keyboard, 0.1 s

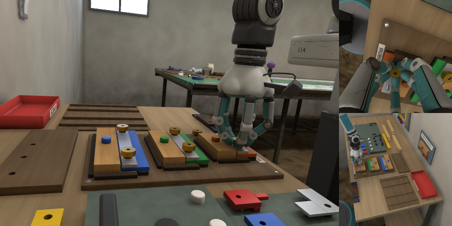R 153 157 488, 0 100 0, -93 0 36, 18, tips 0 -17 146, 17 -5 146, 11 14 146, -10 13 146, -17 -5 145. Base. Camera 195, 2 23 97, 100 -8 0

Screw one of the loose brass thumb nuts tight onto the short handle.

> f1 e12 x15
